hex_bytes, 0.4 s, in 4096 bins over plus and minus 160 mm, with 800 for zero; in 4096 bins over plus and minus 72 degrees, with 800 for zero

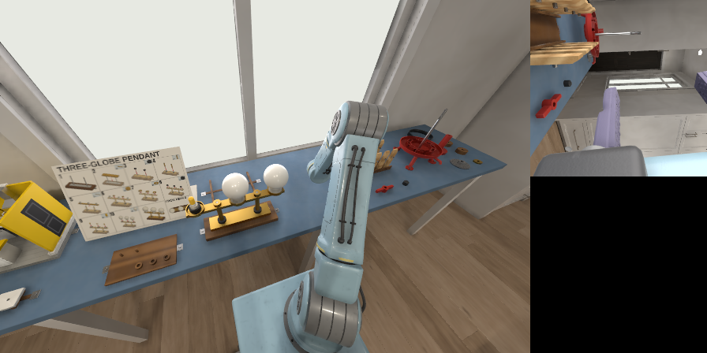R 377 476 644, 83 -3 55, -13 -98 14, 67. Base. Camera 1527, 0 69 72, 100 0 0

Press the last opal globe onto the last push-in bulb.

9DB6B58D690E62D46E10F800800800
